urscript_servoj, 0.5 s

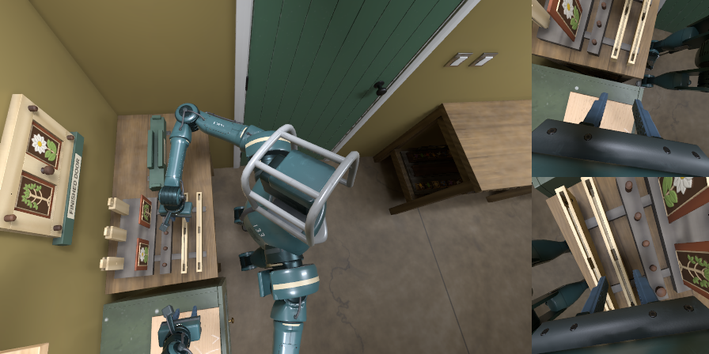R joints 82 35 -90 114 -98 78 -1, 395 -60 129, 4 18 -98, 99 -17 1, 44. L joints 105 77 -101 119 -69 79 -50, 370 269 214, -1 -35 -94, -100 1 1, 44. Torso joints 444. Base. Camera 208 142 1132, -17 -32 -93, -98 14 13
servoj([1.4387, 0.6037, -1.5719, 1.9956, -1.7081, 1.3637, -0.0109]) # right
rq_move(152) # right
servoj([1.8286, 1.3469, -1.7551, 2.0821, -1.2121, 1.3746, -0.8692]) # left
rq_move(152) # left
set_torso([0.444])
set_base([0.000, 0.000, 0.0000])

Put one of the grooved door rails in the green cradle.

servoj([1.4215, 0.3619, -1.6686, 1.8050, -1.7323, 1.4629, -0.0567]) # right
servoj([1.8286, 1.3468, -1.7548, 2.0828, -1.2115, 1.3743, -0.8684]) # left
